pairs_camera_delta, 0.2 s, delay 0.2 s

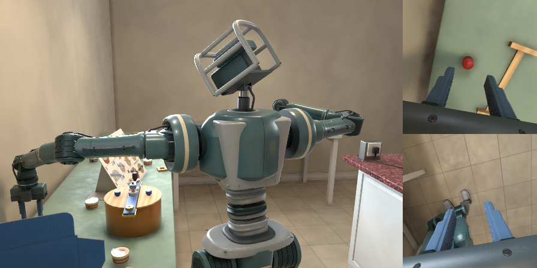R 358 76 1521, -1 98 21, 99 -1 10, 43. L -628 306 1214, 0 98 22, 98 -4 19, 46. Base. Camera 654, 1 -98 -22

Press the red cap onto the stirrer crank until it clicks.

R: position x=+0 y=+0 z=+0 | L: position x=-1 y=+8 z=+2 rotation rx=-0.4 ry=-0.1 rz=+0.4 grip=+4
